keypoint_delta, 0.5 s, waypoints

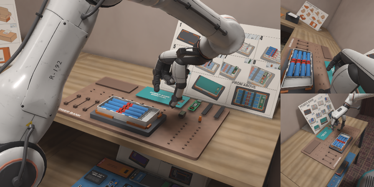R 97 443 942, -17 98 7, -49 -15 86, 45, tips 21 20 177, 21 112 178, 9 62 105, -14 57 94, -31 55 85. Camera 527, 2 43 90, 100 -4 0

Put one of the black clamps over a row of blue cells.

R616520522438490509530500515t500500500i500500500m500500499r500501499l500500499
